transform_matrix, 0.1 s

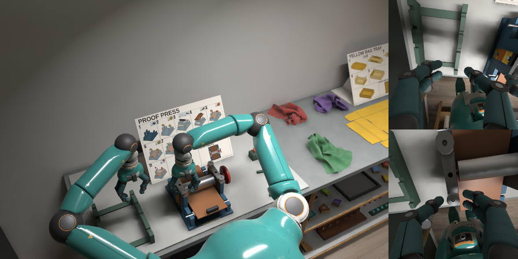R 405 -13 161, 1 0 -100, -20 -98 0, 36, tips 0 -27 145, 12 26 146, -12 26 147. L 458 167 202, 0 0 -100, -6 -100 0, 42, tips 0 30 145, 12 -29 147, -12 -29 147. Base. Camera -372 443 1177, 65 -42 -63, -54 -84 0
right matrix: 0.979 -0.204 0.006 0.405 -0.204 -0.979 -0.004 -0.013 0.007 0.003 -1.000 0.161; gripper: 0.036; thumb: 0.000 -0.027 0.145; index: 0.012 0.026 0.146; middle: -0.012 0.026 0.147
left matrix: 0.998 -0.064 -0.005 0.458 -0.064 -0.998 0.003 0.167 -0.005 -0.003 -1.000 0.202; gripper: 0.042; thumb: 0.000 0.030 0.145; index: 0.012 -0.029 0.147; middle: -0.012 -0.029 0.147
base: 0.000 0.000 0.000

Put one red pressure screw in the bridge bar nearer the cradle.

right matrix: 0.955 -0.297 0.005 0.408 -0.297 -0.955 -0.004 -0.028 0.007 0.003 -1.000 0.190; gripper: 0.040; thumb: 0.000 -0.030 0.145; index: 0.012 0.029 0.146; middle: -0.012 0.029 0.146
left middle: -0.012 -0.029 0.146
